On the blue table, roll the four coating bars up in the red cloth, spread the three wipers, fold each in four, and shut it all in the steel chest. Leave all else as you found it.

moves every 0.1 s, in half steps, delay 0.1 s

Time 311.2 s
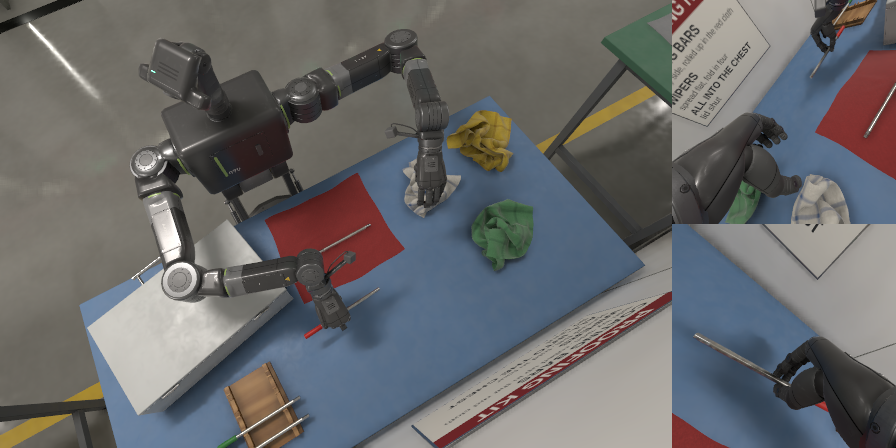C567 R492773299500600499548499412004t514534624i524552626m506554625r490543556l478541551e401726309 L548746377499600500495500600060t515491624i521416626m504415625r488415622l473417611e538715476

R519506585500502500500
R516506585500504500500e543504524
R512508584e540504524
R506508579e534506522
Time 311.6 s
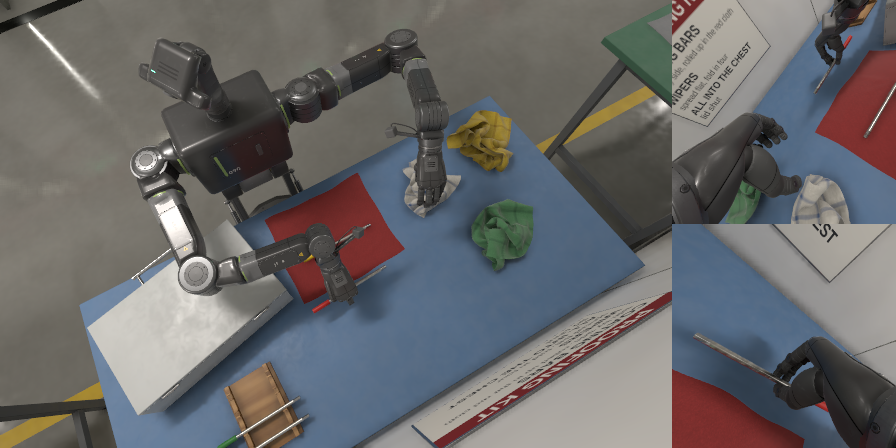C567 R496775316500600499546500411004t514534624i524552626m506554625r490543556l478541551e409727313 L548746377500600499495500600060t515491624i521416626m504415625r488415622l473417611e538714476

R497512571500502500500e528510519
R489514567
R482514561500502500500
R477516560
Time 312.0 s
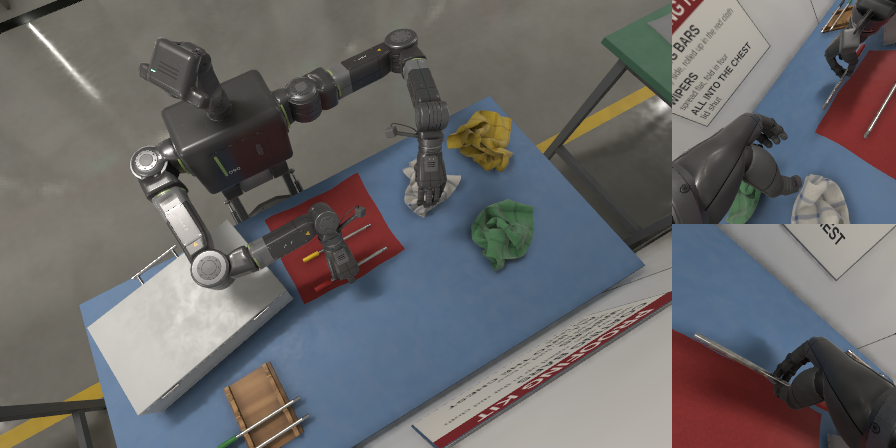C567 R496778331500600499545499411004t514534624i524552626m506554625r490543556l478541551e413730317 L548746377499600500495500600060t515491624i521416626m504415625r488415622l473417611e538714476

R474516554502502501500
R473516553
R475518547500502500500e509512511
R479518540500502500500
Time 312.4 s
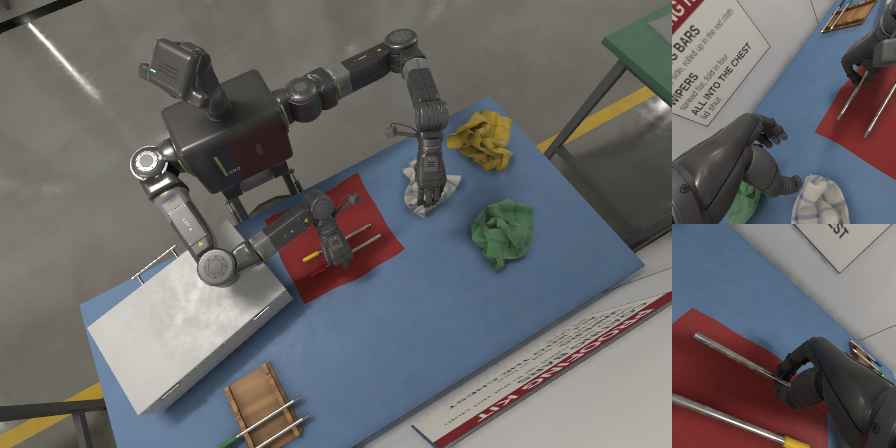C567 R491782342500600500544500410004t514534624i524552626m506554625r490543556l478541551e415734319 L548746377500600499495500600060t515491624i521416626m504415625r488415622l473417611e538714476

R484516528
R487516521
R492518512
R495518506i497491496
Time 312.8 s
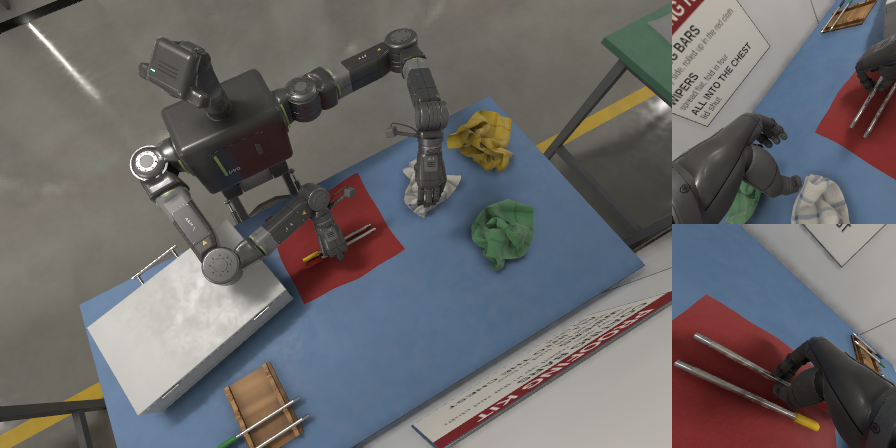C567 R488786348500600500543500410004t514534624i524552626m506554625r490543556l478541551e416736320 L548746377500600499495500600060t515491624i521416626m504415625r488415622l473417611e538714476

R497518500
R497516500
R498510499
hold
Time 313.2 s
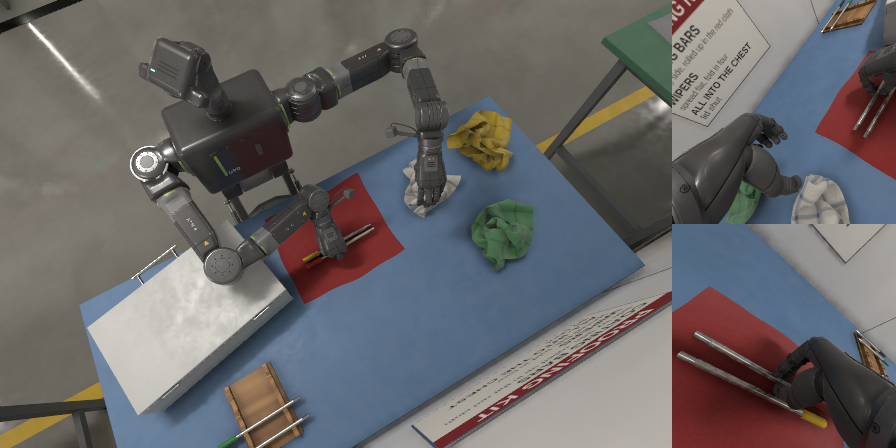C567 R488790348500600500543500410003t514534624i523552625m506554625r490543556l478541551e415738320 L548746377500600499495500600060t515491624i521416626m504415625r488415622l473417611e538714476

hold
hold
hold
hold
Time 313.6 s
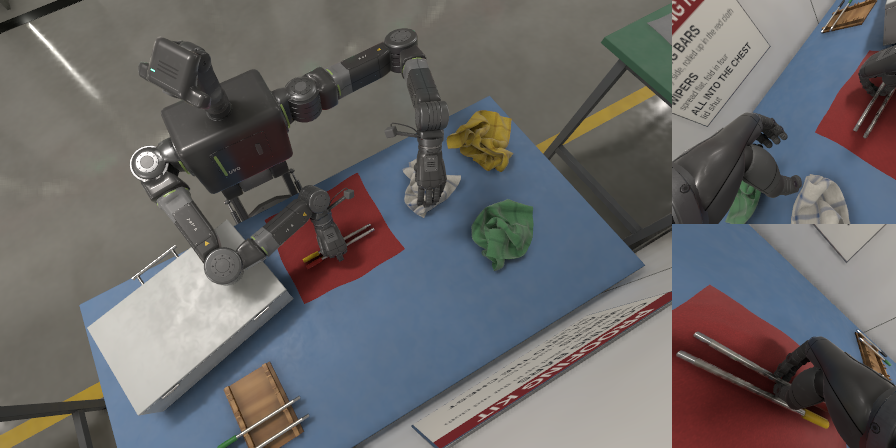C567 R488790348500600500543500410003t514534624i523552625m506554625r490543556l478541551e415738320 L548746377500600499495501600060t515491624i521416626m504415625r488415622l473417611e538714476

hold
hold
R498498499t501507498i499496499m500497499
Rt499500500i500499500m500499500
Rt500499500i500501500m500501500
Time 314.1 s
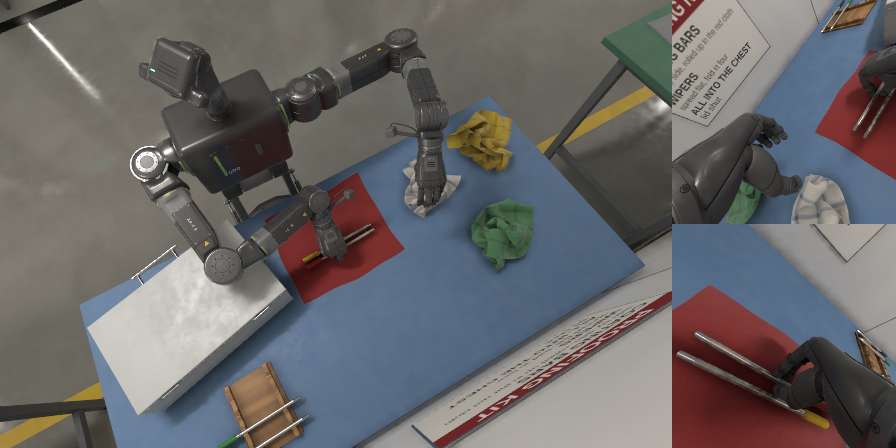C567 R488790348500600500543500410005t514533624i523553626m506554626r490543556l478541551e415738320 L548746377500600499495501600060t515491624i521416626m504415625r488415622l473417611e538714476

R497498500t500499500m500502500
Rt500499499i500502499m500502499
Rt500498499i500503499m500503499
Rt500497500i500504500m500504500
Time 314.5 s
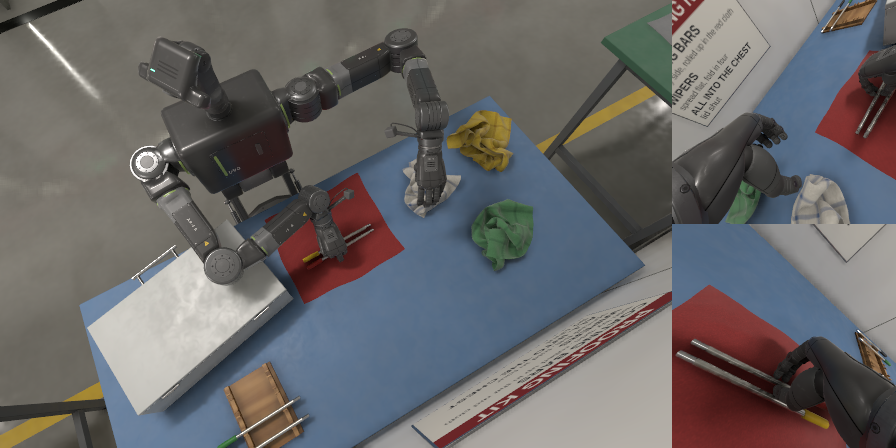C567 R488790348500600500543500410009t514531624i523554625m506557625r490543556l478541551e415738320 L548746377500600499495501600060t515491624i521416626m504415625r488415622l473417611e538714476

Rt501499500i500506500m500504500r500499502l500499501
hold
Ri500503500m500501500l500500501
Rt500501500i500502500r500500503l500500503
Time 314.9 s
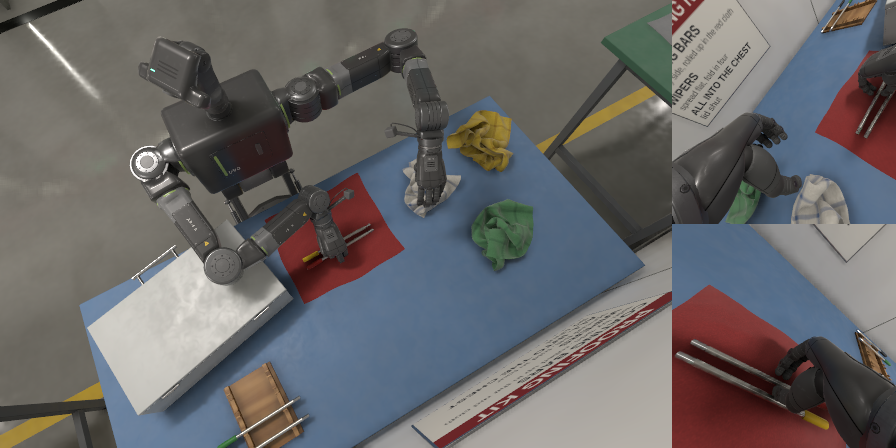C567 R488790348500600500543500410015t514530624i523560625m506561625r490542558l478541552e415738320 L548746377500600499495501600060t515491624i521416626m504415625r488415622l473417611e538714476

Rt500502500r500500504l501499503
Rm500501500r500499504l501498503
Ri501500500r499500503l501498503
hold
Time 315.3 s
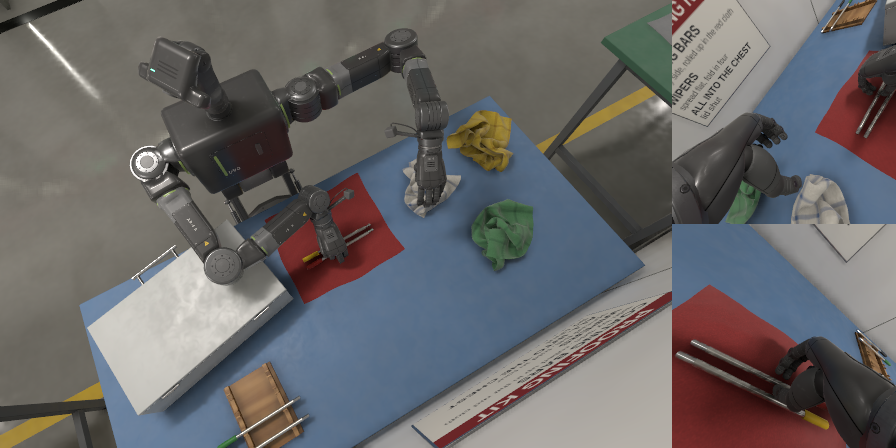C567 R488790348500600500543500410014t514532624i523561625m506561625r490542562l479539556e415738320 L548746377500600499495501600060t515491624i521416626m504415625r488415622l473417611e538714476

Rr500500502
Rl500500501
R498496499
R498480499r500499501l500501501
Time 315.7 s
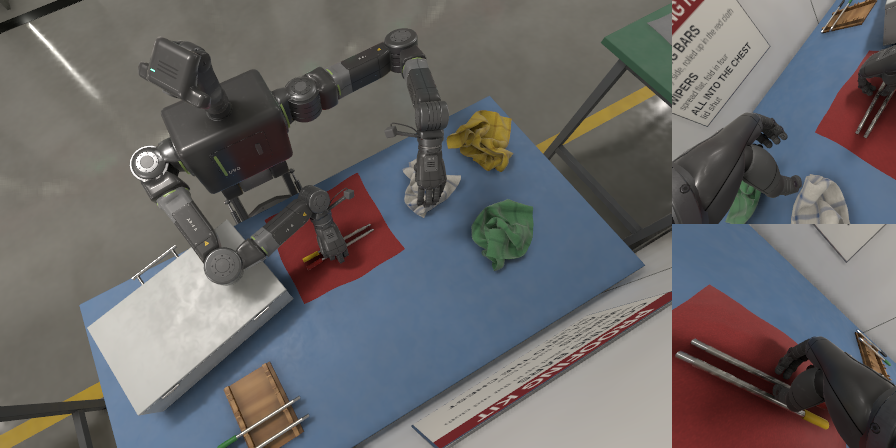C567 R488790348500600500543500410014t514532624i524561625m506562625r490542564l479538558e415738320 L548746377500600499495501600060t515491624i521416626m504415625r488415622l473417611e538714476

R498464499
R502456491501498498500r500499501l500501501
R504458480t501496500i500505500m500504500r500499501e499470489
R511464459500498500500t501494500i500506500m500506500l501500501
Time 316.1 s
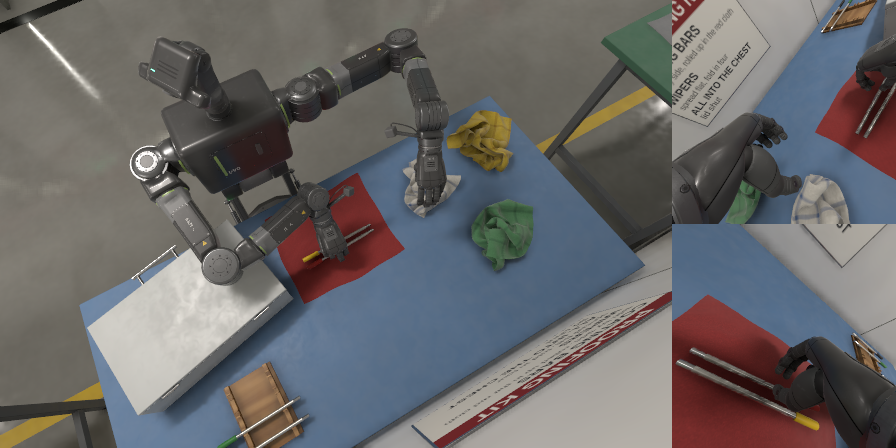C567 R488782347500600500544500410016t515531624i524562625m506563625r490540565l478539559e415734319 L548746377500600499495501600060t515491624i521416626m504415625r488415622l473417611e538714476

R520466440498498499500t500495501r500500501
R527470426500496500500
R531474416500496500500
R526476409e485476487
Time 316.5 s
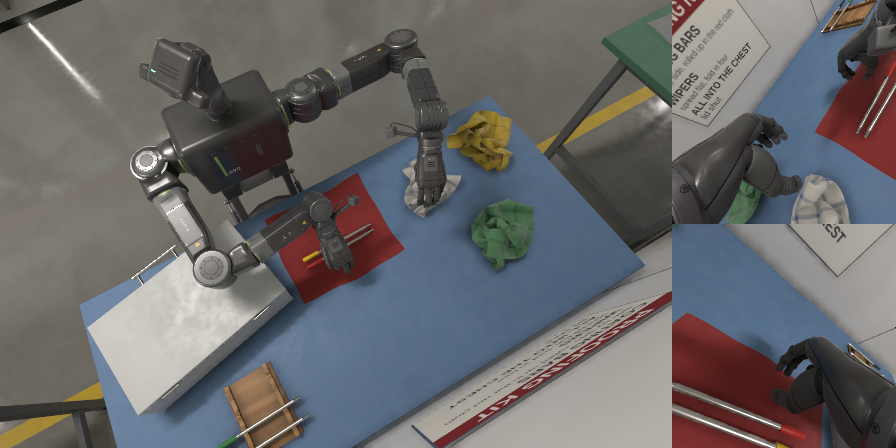C567 R494776332500600500546500411026t515526625i524567625m506567625r490540566l479539559e412729316 L548746377500600499495501600060t515491624i521416626m504415625r488415622l473417611e538715476

R519478408498498499500e485478487
R506482402498498499500e473482482
R493490398498496499500e466490478
R482492392497498497500e459492478
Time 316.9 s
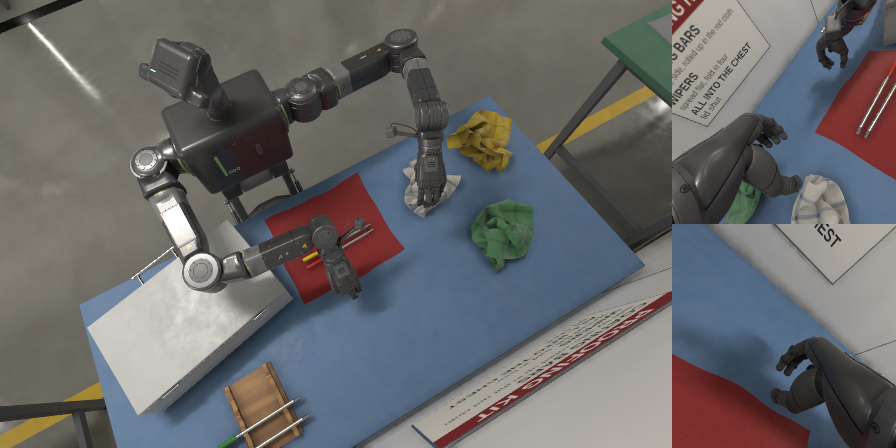C567 R496773312500600499548500412026t515526625i524567625m506568625r490540566l479539559e407726312 L548746377500600499495500600060t515491624i521416626m504415625r488415622l473417611e538714476

R477494393497498497500
R474492393495498496500
R472496394
R468496396497498497500
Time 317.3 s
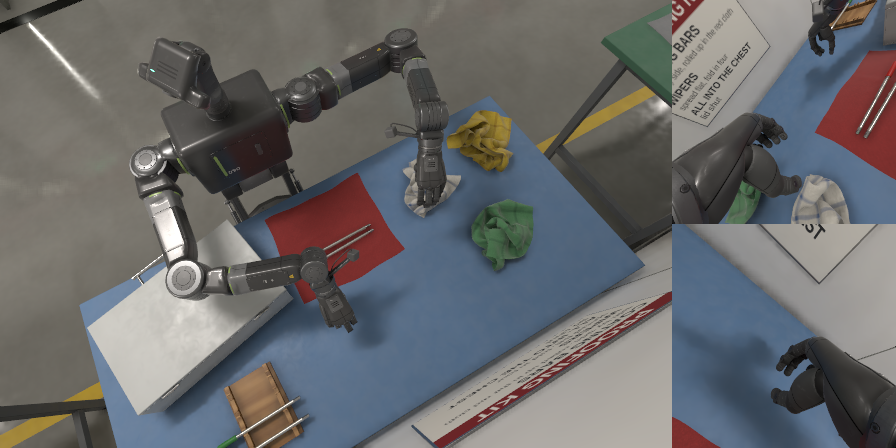C567 R491773290501600497549497413026t515526625i524567625m506568625r490540566l479539559e398725308 L548746377500600500495500600060t515491624i521416626m504415625r488415622l473417611e538714476

R463496402497498497500
R451496410497498497500e456494483
R442498418e451494484
R431498424e442496484
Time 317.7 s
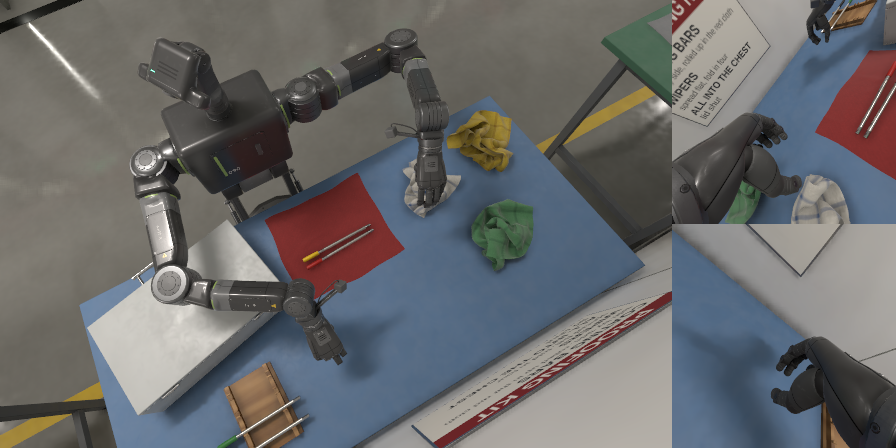C567 R483772271502600496550495414026t515526625i524567625m506568625r490540566l479539559e389725305 L548746377499600500495500600060t515491624i521416626m504415625r488415622l473417611e538715476

R427498429498500499500
R424500432
R424500432498498499500
R424500432
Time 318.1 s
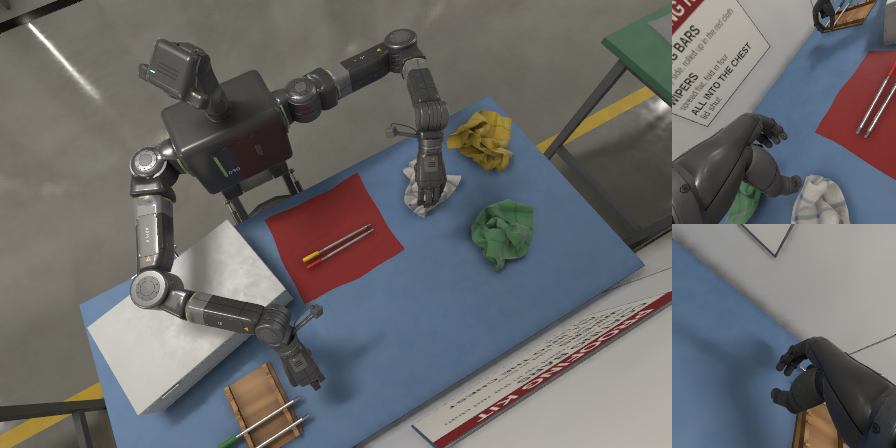C567 R468773256503600495551494414026t515526625i524567625m506568625r490540566l479539559e377725302 L548746377500600499495500600060t515491624i521416626m504415625r488415622l473417611e538715476

R426500433497500497500e451496495
R426500433
R424498432497500500500
R424500432
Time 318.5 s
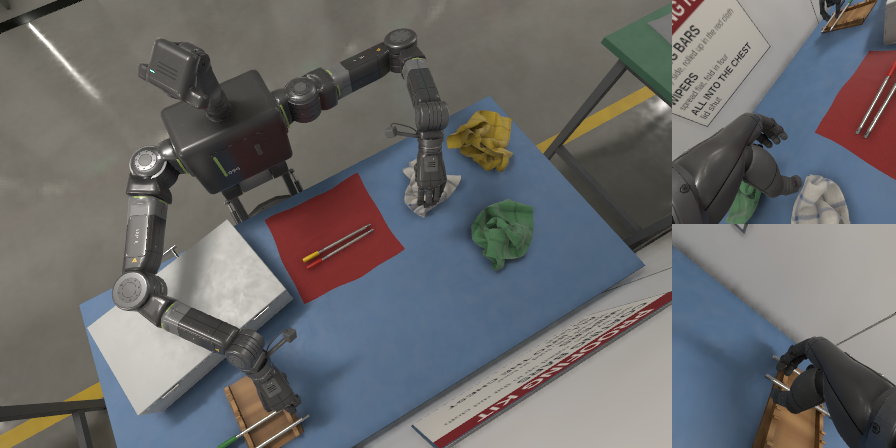C567 R453773242504600494551493414026t515526625i524567625m506568625r490540566l479539559e368725302 L548746377499600500495500600060t515491624i521416626m504415625r488415622l473417611e538714476

R424500432498498499500
R430504437
R438506444497500497500
R452516458
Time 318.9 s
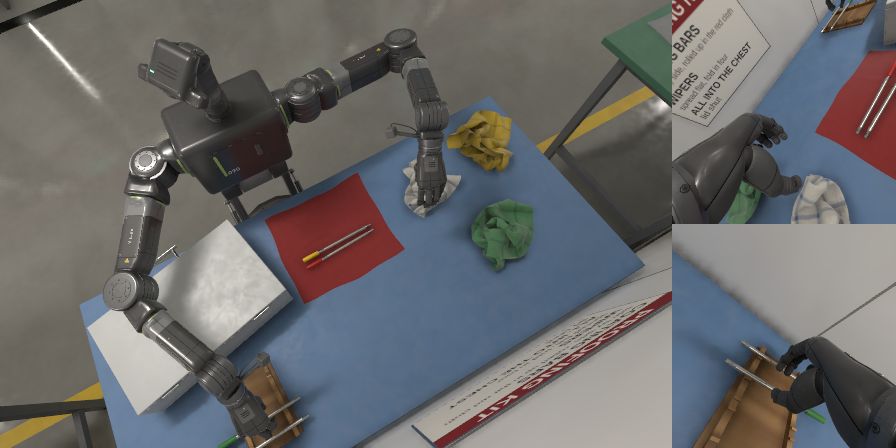C567 R439774228505600493552491415026t515526625i524567625m506568625r490540566l479539559e363726302 L548746377500600500495500600060t515491624i521416626m504415625r488415622l473417611e538714476

R462522470
R476528482
R484530488500500500500e503506500
R491532495
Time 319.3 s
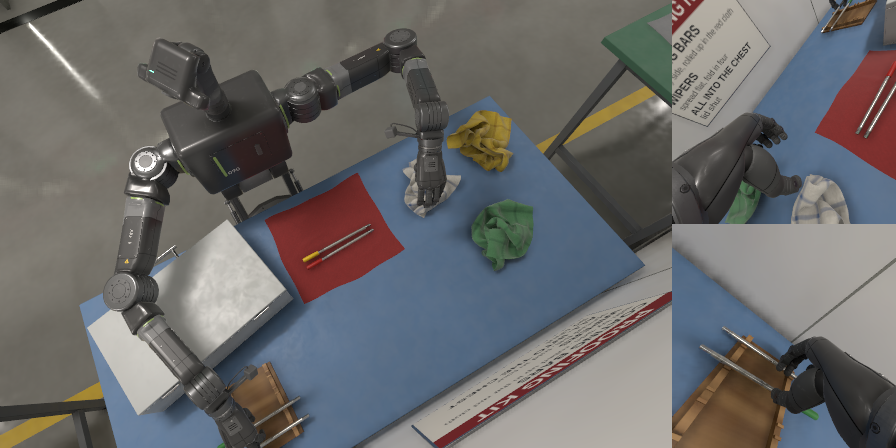C567 R434780224505600492552491415026t515526625i524567625m506568625r490540566l479539559e362729303 L548746377500600500495500600060t515491624i521416626m504415625r488415622l473417611e538714476

R493528496
R497528500
R497524500
R499514502
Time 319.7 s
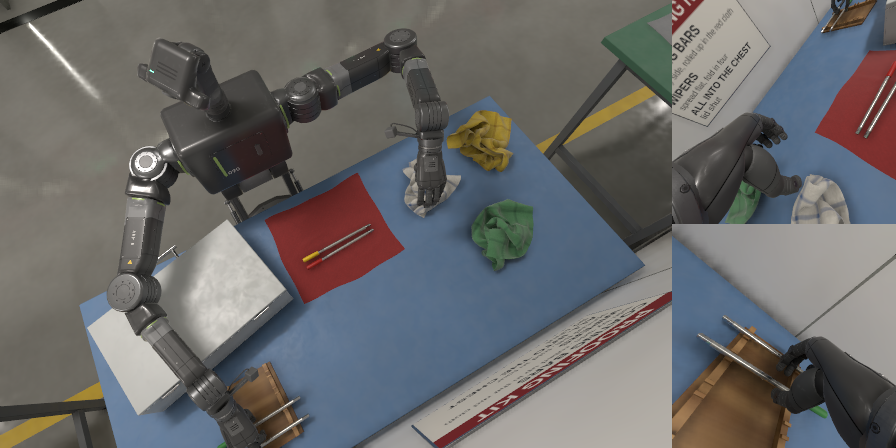C567 R433786223505600492551491415026t515526625i524567625m506568625r490540566l479539559e363731303 L548746377500600500495500600060t515491624i521416626m504415625r488415622l473417611e538714476

hold
hold
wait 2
Rt500505499i500498500m500498500
Rt500507499i500496500m500496500
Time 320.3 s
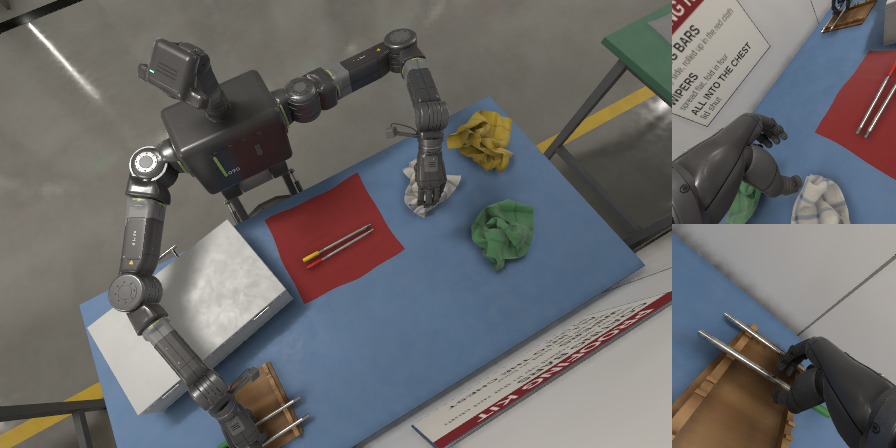C567 R433787223505600492551491415025t515527625i524566625m506567625r490540566l479539559e363731303 L548746377500600500495500600060t515491624i521416626m504415625r488415622l473417611e538714476

Rt500506500
Ri500496500m500496500
Rt500497500i500496500m500496500
Ri500496500m500496500
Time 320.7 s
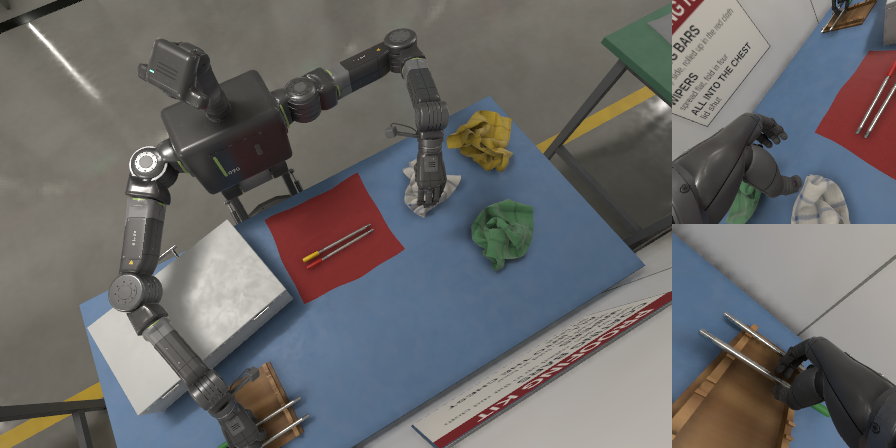C567 R433787223505600492551491415015t515531625i524561625m506562625r490540566l479539559e363731303 L548746377500600500495500600060t515491624i521416626m504415625r488415622l473417611e538714476

Ri500496500m500496500
Ri500496500m500496500
Ri500496500m500496500
Ri500496500m500495500
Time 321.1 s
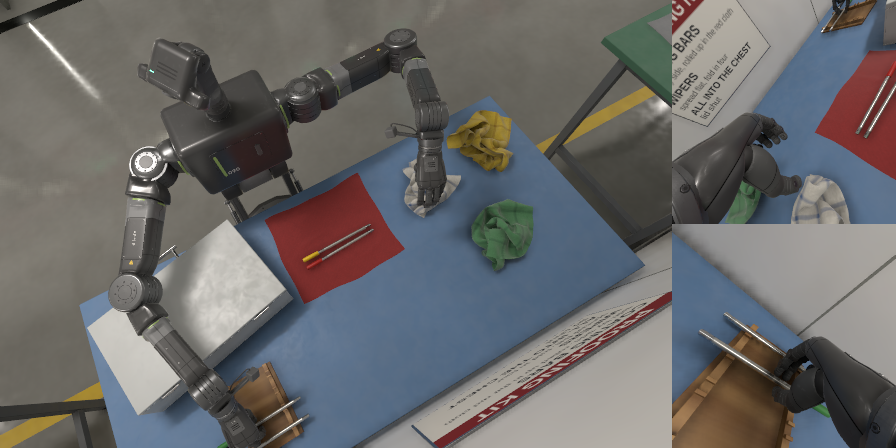C567 R433787223505600492551491415013t515529624i524556625m506557625r490540566l479539559e363731303 L548746377500600500495500600060t515491624i521416626m504415625r488415622l473417611e538714476

Ri500495500m500495500
Ri500495500m500495500
Rt501505499i499499499m500499499
Rt501509498i498498498m500499498r500500498l500500498
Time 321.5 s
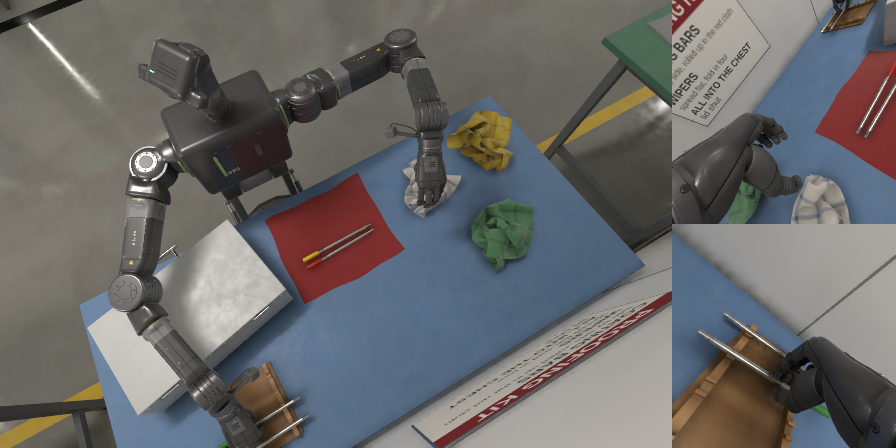C567 R433787223505600492551491415008t515530624i524552625m506552625r490540566l479539559e363731303 L548746377500600500495500600060t515491624i521416626m504415625r488415622l473417611e538714476

Rt501514497i498496498m499497497r500500497
Rt501513497i499495498m499495498r500500497l501500497
Ri499493498m499494498r500500497
Rm500493497r500500497l501500497
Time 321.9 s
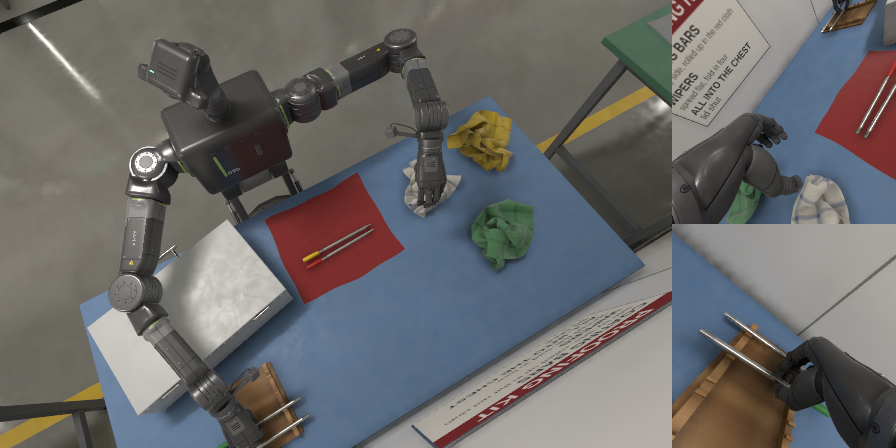C567 R433787223505600492551491415004t515533624i524553625m506553625r490540563l479539556e363731303 L548746377500600500495500600060t515491624i521416626m504415625r488415622l473417611e538714476

Rt501512497m500493497r500500497
Ri498493497r500500497l500500498
Rt501513496r500500497l500500498
hold
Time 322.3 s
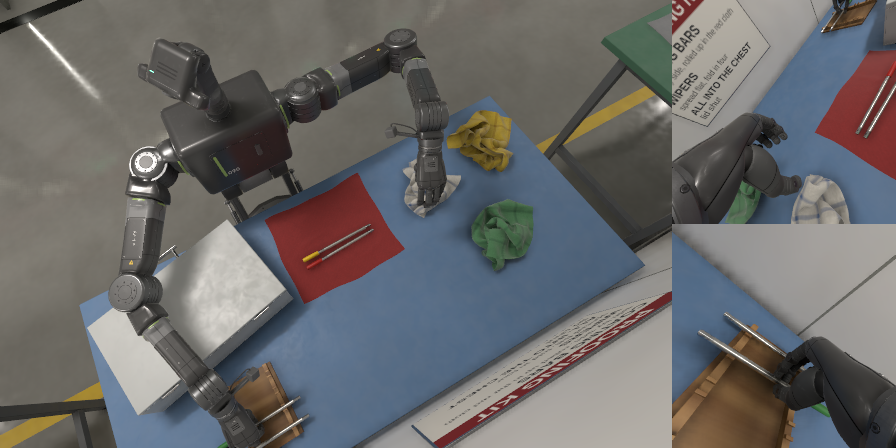C567 R433787223505600492551491415004t515533624i523552625m506552625r491540559l479539553e363731303 L548746377500600500495500600060t515491624i521416626m504415625r488415622l473417611e538714476

hold
Ri499494498r499501499l500501499
hold
hold
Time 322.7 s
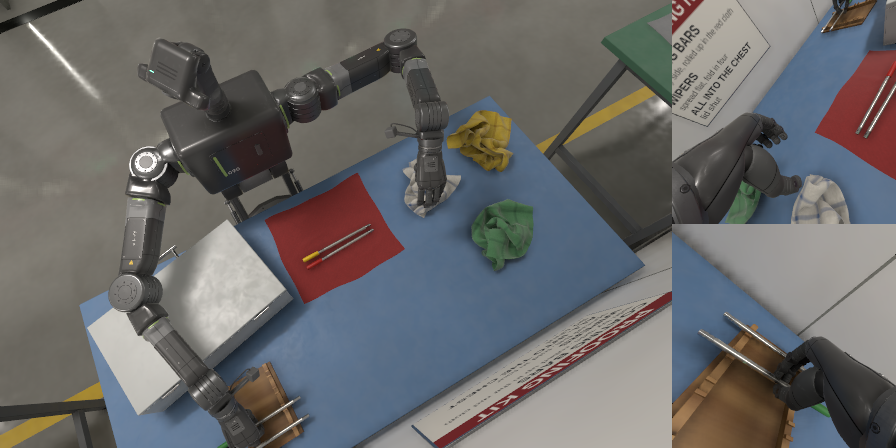C567 R433787223505600492551491415004t515533624i524552625m506552625r490541558l479540552e363731303 L548746377500600500495500600060t515491624i521416626m504415625r488415622l473417611e538714476

Rr500501499l500501499
hold
hold
Rr500501499l500501499
R499496502
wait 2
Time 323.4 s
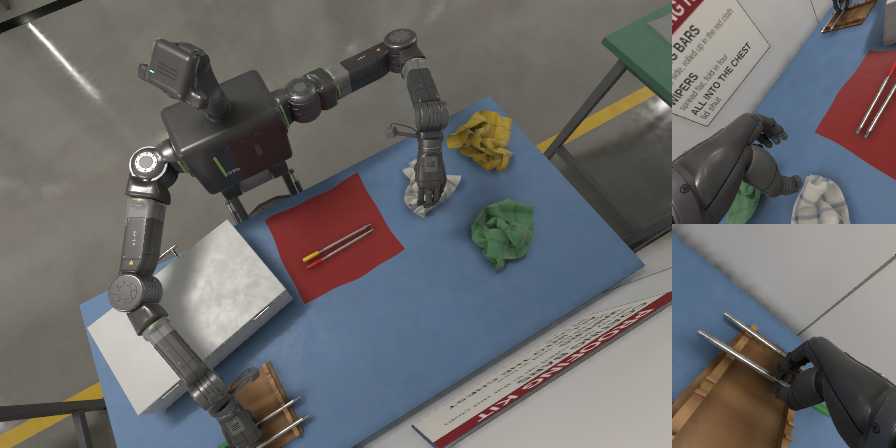C567 R433787223505600492551491415004t515533624i524552625m506552625r490542556l478542551e363731303 L548746377500600500495500600060t515491624i521416626m504415625r488415622l473417611e538714476

R499488502
R499478502
R496474502
R496474502
